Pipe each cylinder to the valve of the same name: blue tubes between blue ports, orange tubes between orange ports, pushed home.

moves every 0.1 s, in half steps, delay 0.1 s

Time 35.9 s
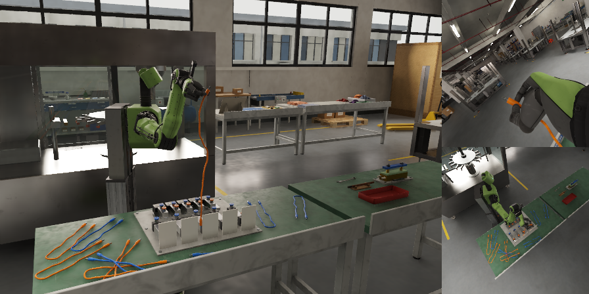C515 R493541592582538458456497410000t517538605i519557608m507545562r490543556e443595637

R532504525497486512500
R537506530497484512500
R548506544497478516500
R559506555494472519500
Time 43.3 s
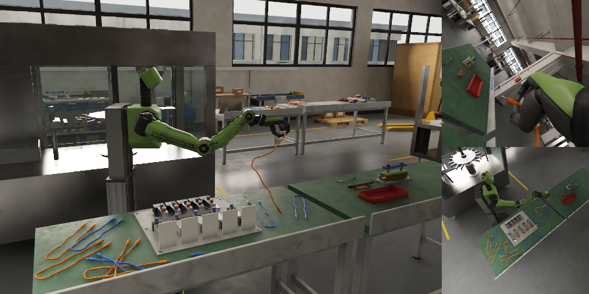C515 R590604698557577470582448525000t518538606i519557608m507545562r490543556e483622705

R455556425488512501500
R450558430487510501500
R446560434484508502500
R441558436482506501500
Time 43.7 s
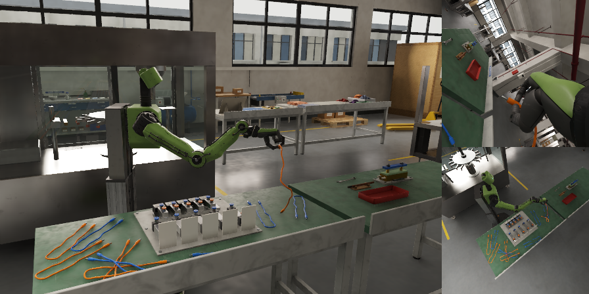C515 R578618680553574458585451522000t518538606i519557608m507545562r490543556e472639693

R437558439478504501500
R437558441474502499500
R433558444470500500500
R430558447466498502500
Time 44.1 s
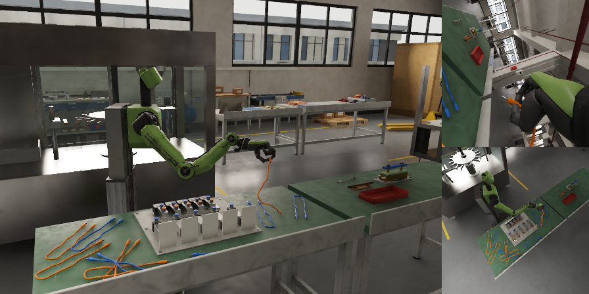C515 R566630668552566446585455527000t518538606i519557608m507545562r490543556e461649684

R432556452465496504500
R435552460465492504500
R439550466464490506500
R441550471465490509500
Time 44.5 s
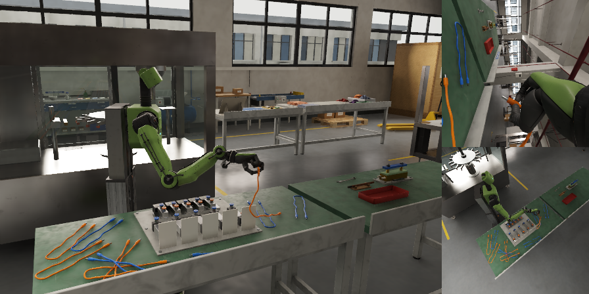C515 R549643656554549431584468543000t518538606i519557608m507545562r490543556e436658668

R443550475467488510500
R446550478468486512500
R452548481468486512500
R457548479469484510500
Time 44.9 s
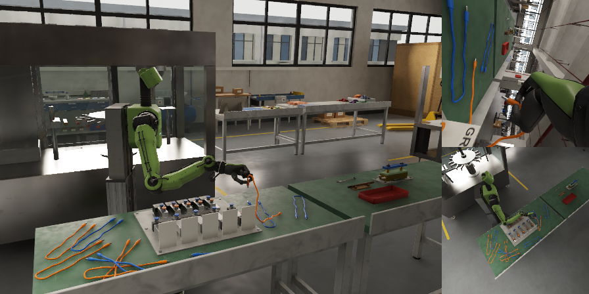C515 R537653650557536426581487557000t518538606i519557608m507545562r490543556e419656658

R466552474472482509500
R478556466473482507500
R497554457479488504500
R511546455487494499500
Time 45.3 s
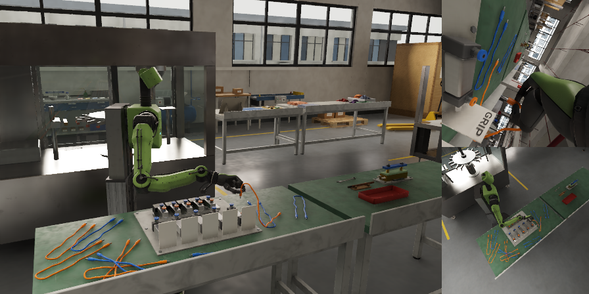C515 R531664644565524428573505568000t518538606i519557608m507545562r490543556e410652652

R516534463495498496500
R515520476
R509508489
R503502497
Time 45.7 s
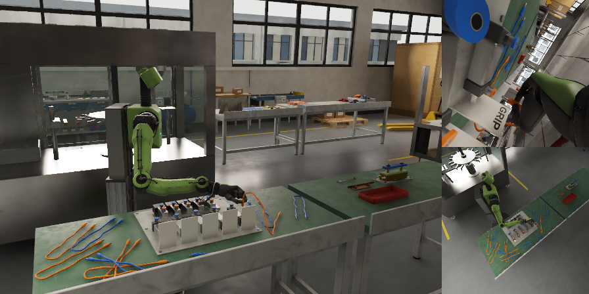C515 R534671637566520428573506569000t518538606i519557608m507545562r490543556e412654654

R500500500500500500500
hold
hold
hold
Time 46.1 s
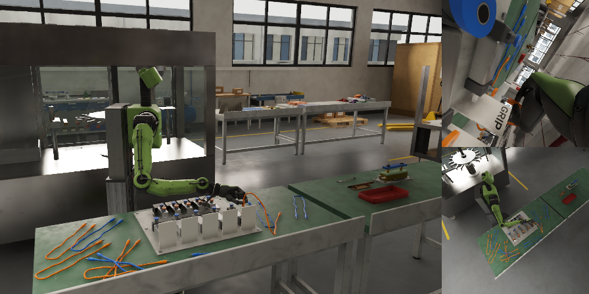C515 R534671637566520428573506569000t518538606i519557608m507545562r490543556e412654654

hold
hold
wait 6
R499504502501498498500
R497508501502496496500
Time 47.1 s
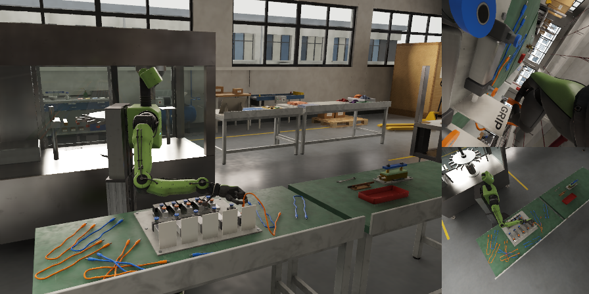C515 R534671637566520428573506569000t518538606i519557608m507545562r490543556e412654654

R497510501502494496500t504524484i507473473
R498510499
R500512500501498498500
R500512500
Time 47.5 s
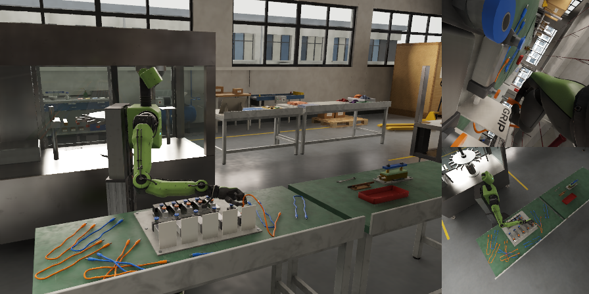C515 R534673637569519430570504571000t518537606i519557608m507545562r490543556e411654654

R500510500
R499510502
R499510502
R500512500
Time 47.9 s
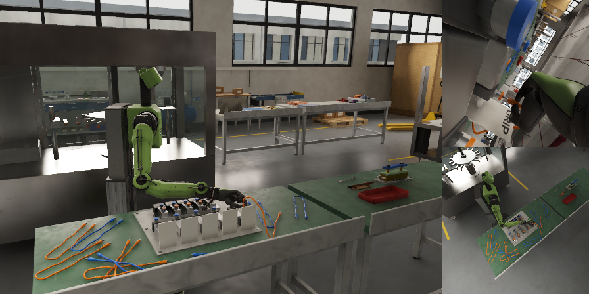C515 R534675637570519431570503571000t518537606i519557607m507545562r490543556e411655655

R500514500500500500500
R500516500
hold
hold
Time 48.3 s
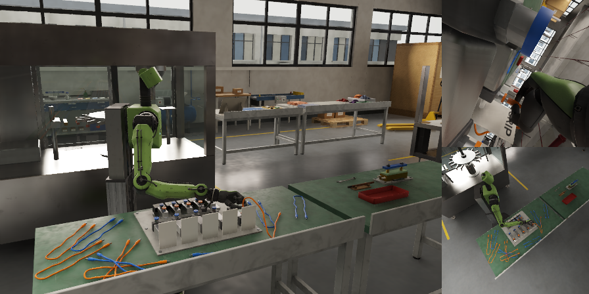C515 R534677637570518431570503572000t517537606i519557608m507545562r490543556e412656656

hold
hold
hold
hold
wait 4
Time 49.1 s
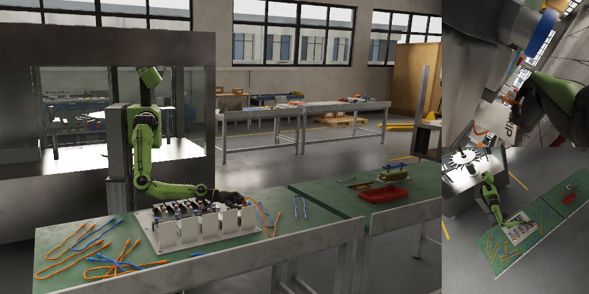C515 R534677637570519431570503572000t517537606i519557608m507545562r490543556e412656656

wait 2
R498506499
R497510497
R497514497500500500500
R495518496
R495522496499500502500
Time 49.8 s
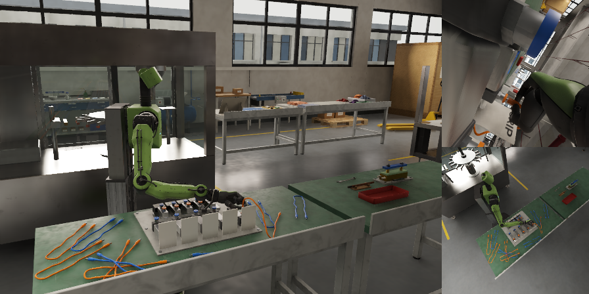C515 R534678637571518432569503572000t517537606i519557608m507545562r490543556e411656656

R495522496
Rt506524485
R496520494
hold
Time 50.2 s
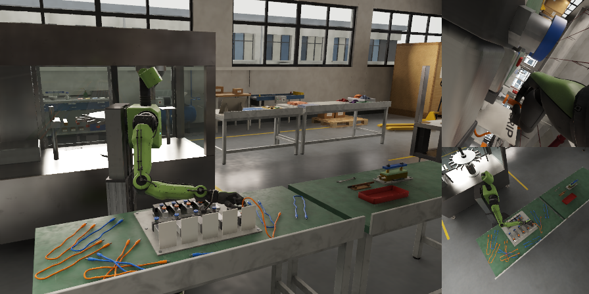C515 R534678637571517432569503573000t516538606i518557608m507545562r490543556e411656656

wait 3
R496524494
R495528491
R493532490t506525480i507473478
R493536490
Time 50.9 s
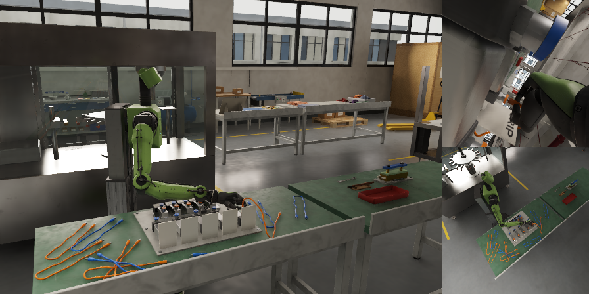C515 R533678637571517432568503573000t516538606i518558608m507545562r490543556e411656656

R493536490
R491534490500502504500
R491534490500502504500
hold
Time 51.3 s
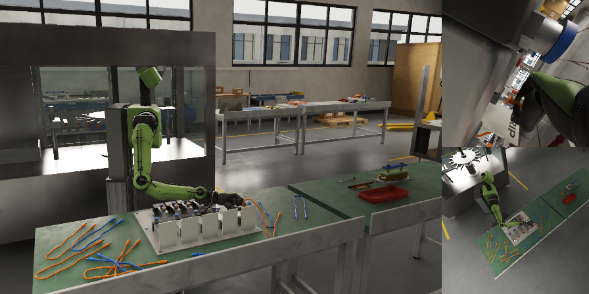C515 R533679637572517433568502573000t515539606i518559609m507545562r490543556e411656656

hold
R493534490
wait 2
R495524491504506506500
R498516495505508509500
R500510496504506506500
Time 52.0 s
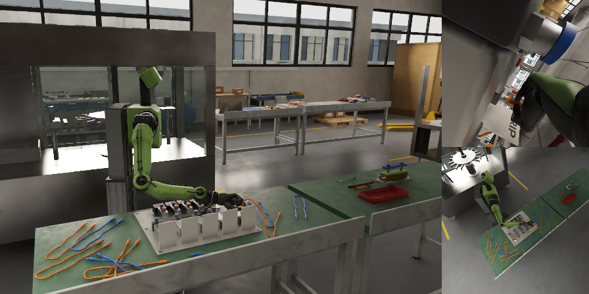C515 R533679637571519432569501573000t515539606i518559609m507545562r490543556e411656656

R501506498
R499504497499502502500
R499504497
hold
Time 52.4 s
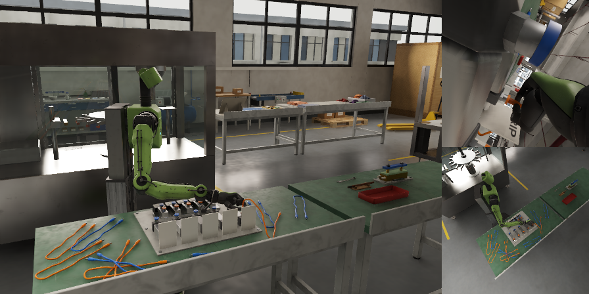C515 R533679637569522431571502571000t516539606i518559609m507545562r490543556e411656656

hold
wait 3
R500500500500500500500
hold
hold
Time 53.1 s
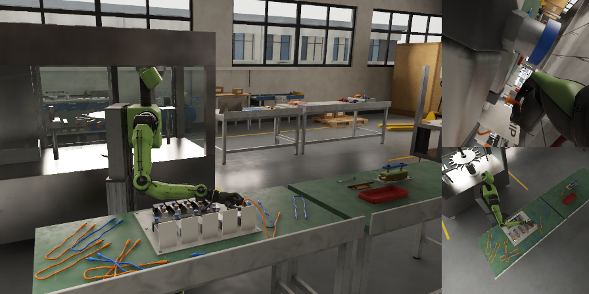C515 R533679636569522431571502571000t517539606i518558608m507545562r490543556e411656656

hold
R500500500
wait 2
Rt504524479i507472477
Rt503518487i505478485
Rt501506497i502493497
Rt500499500i500501500
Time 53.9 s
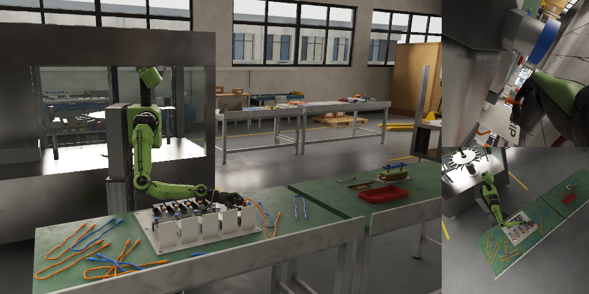C515 R533679637569522431571502571000t517539606i518558609m507545562r490543556e411656656

Rt500498500i499502500
Rt500497500i499503500
R500500500t500495500i499504500m500500501
Rt500491502i499507499m500499505r500498504
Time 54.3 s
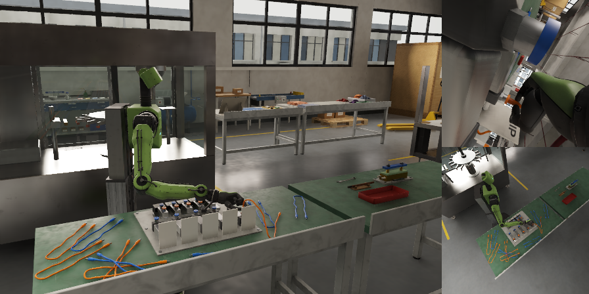C515 R533679636569522431571502571002t517536606i518561609m507545562r490543556e411656656

Rt501493501i500504499m500499506r500499505
Rt501497500i500501499m500500506r500499505
Rm500500506r500499505
R498498504t500500499m500500505r500499505
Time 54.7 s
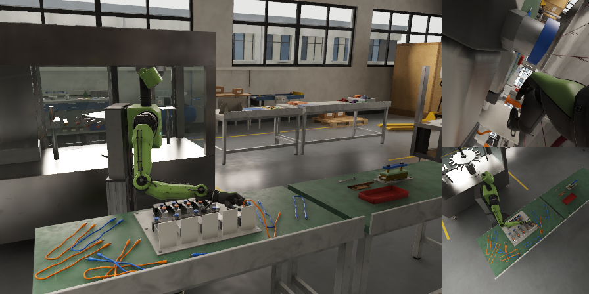C515 R533679636569522431571502571011t517529607i517566608m506544569r490542561e411656656

R489494510501500503500m500499504r500499504
R478486519500498504500
R472468523494492504500
R474452524489488504500
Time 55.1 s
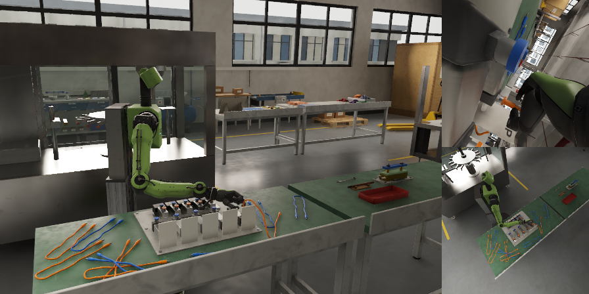C515 R530675640570522432569505573010t517529606i517566608m507543574r490541566e407653653

R478442521486488502500
R484440517483486503500
R488444512484488502500
R493452510486492502500
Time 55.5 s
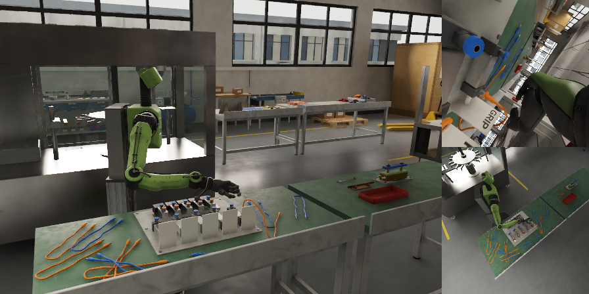C515 R526664644575517437562514577010t517529606i517566608m507543574r490541566e404644645

R497464507488494501500
R498476504491496500500
R500486500
R500496500
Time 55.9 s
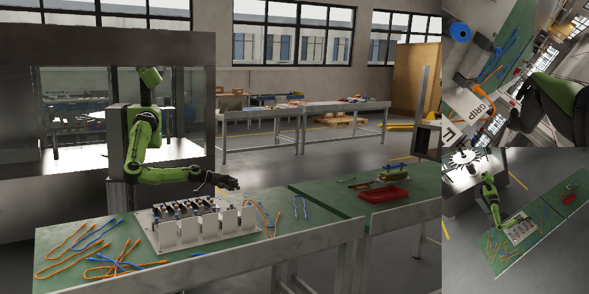C515 R525657645578513438559521578010t517529606i517566608m507543574r490541566e404635639

hold
hold
R500500500506500501500t500501500i500499500
R499500497515498500500t500504499i500496499m500501499r500500499
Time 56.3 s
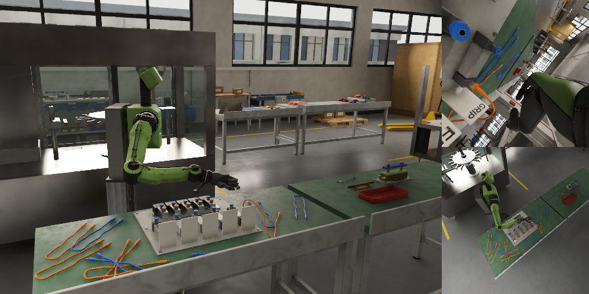C515 R525656645578514439559519579010t517529606i517565608m507543574r490541566e404634639

R499500497524494500500t500501500i500499500m500501500r500499500
R499500497530492502500
R497500497531492503500r500500501
R496500498532494506500
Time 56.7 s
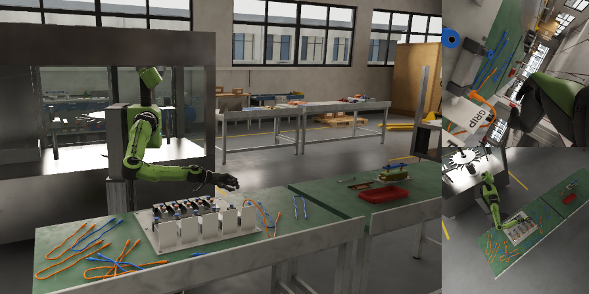C515 R525657645580527447554503584009t517530606i518564608m507544574r490540566e404626634

R496498498532494506500
R496498498532494508500
R496498498531494509500
R496498498530494511500
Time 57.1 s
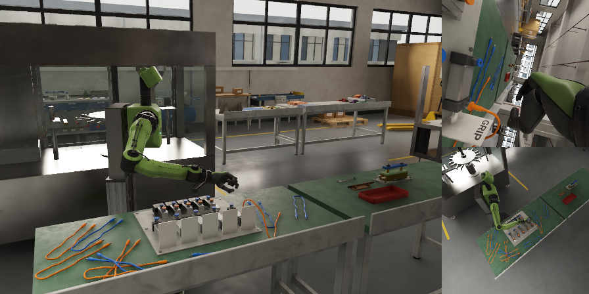C515 R524657645581541458551487585009t517530606i518564608m507544574r490540566e405620632

R497498497528496510500
R497498497525498509500
R496498500518498508500
R497498501510498507500
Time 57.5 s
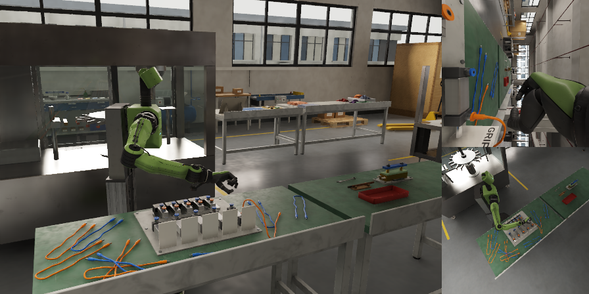C515 R523657645578555471550473582009t517530606i518564608m507544574r490540566e407612630

R498500499505500502500
hold
hold
hold
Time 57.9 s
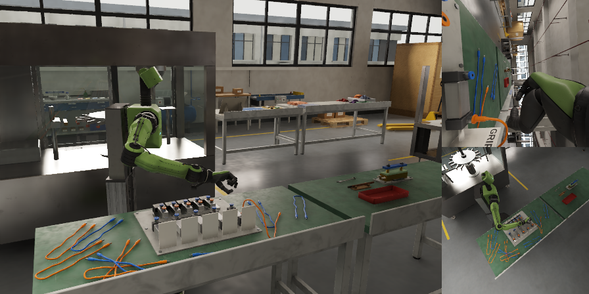C515 R523658645577557472551471581009t517530606i518564608m507544574r490540566e407611630

B499500499
B492500493
B479500482
B464501470
B452502459
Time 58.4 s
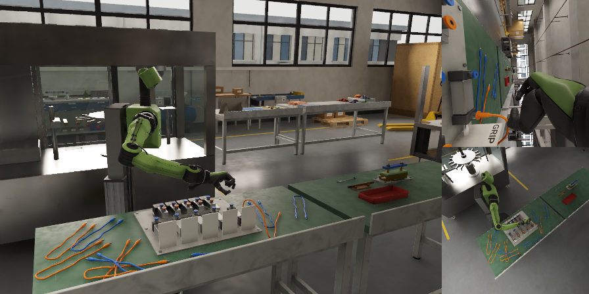C515 R515658640576557469554472580009t517530606i518564608m507544574r490540566e392611629

R489494500 B445502454
R496498500500500500500 B442502453
B445502454
R504500502 B452502459
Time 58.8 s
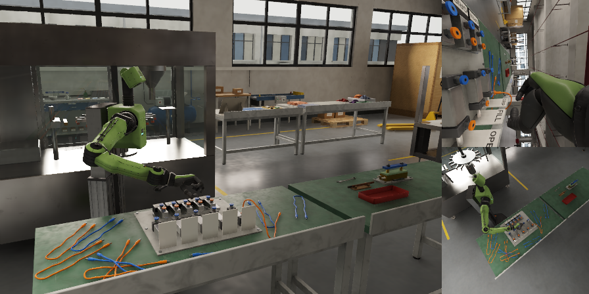C515 R471658624571557459564471571009t517530606i518564608m507544574r490540566e349611630

B462501468
B475501480
R508502501 B490500492
hold
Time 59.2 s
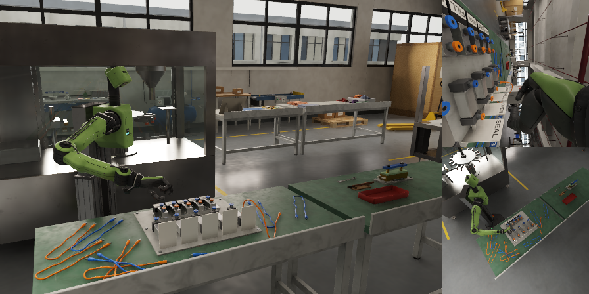C515 R444657617568557453570471565009t517530606i518564608m507544574r490540566e329611633

hold
hold
hold
hold
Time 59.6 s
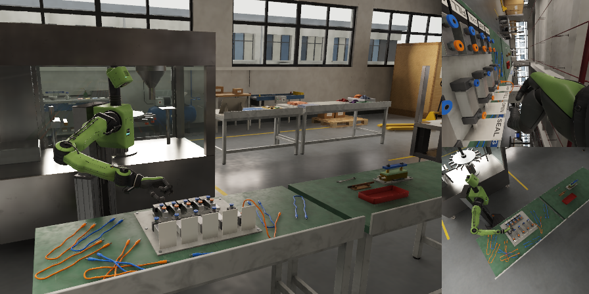C515 R447658618567557453570471566009t517530606i518564608m507544574r490540566e330611633

hold
hold
R502500501
hold
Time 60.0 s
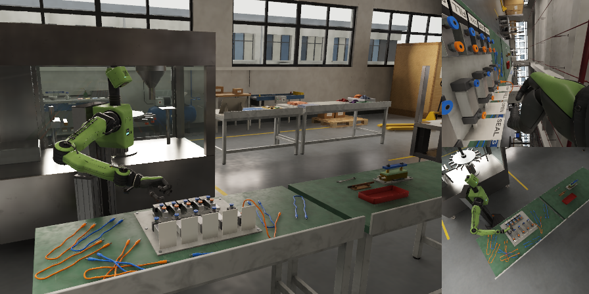C515 R446658618567557453570471566009t517530606i518564608m507544574r490540566e330611633

R498498499
R494500493505496502500
R489500484513492506500
R480500476520488509500
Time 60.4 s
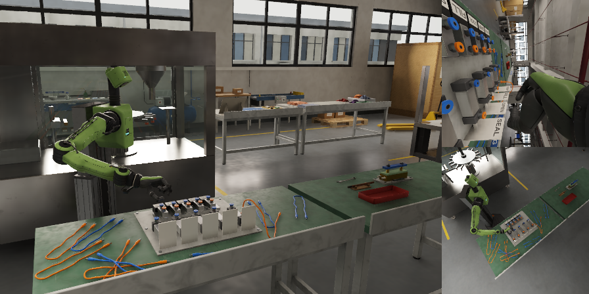C515 R446657617568558455569471566009t517530606i518564608m507544574r490540566e330609633

R471498472526488511500
R464498468528488515500
R459498469529490518500
R454498471531492518500
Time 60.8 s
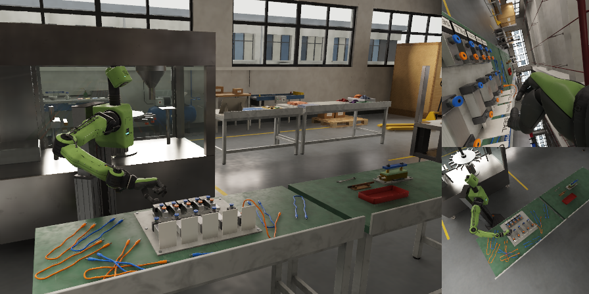C515 R440658612566570473566464566009t517530606i518564608m507544574r490540566e332601631

R451496472530494520500
R449496473530498522500
R448498475529500524500
R446500474529504524500
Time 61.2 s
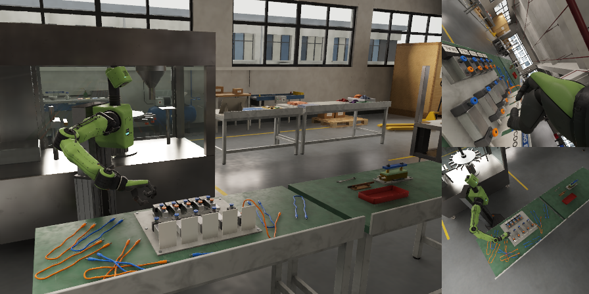C515 R428658606555583494569459560009t517530606i518564608m507544574r490540566e335595630

R446498474527506523500
R443498475526508525500
R443498475526510525500
R443500475524512524500
